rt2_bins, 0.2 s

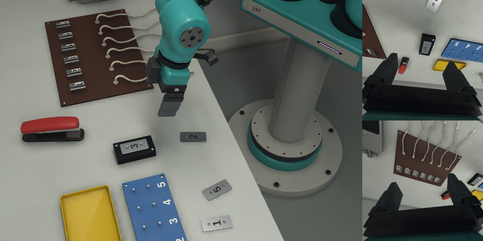R 629 -325 299, 0 0 -100, 0 100 0, 94. L 817 28 160, 23 -14 -96, 52 86 0, 94. Camera 1337 542 935, -49 -42 -76, -67 74 2

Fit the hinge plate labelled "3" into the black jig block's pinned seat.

0 128 128 128 128 128 128 0 125 129 132 128 128 128 0
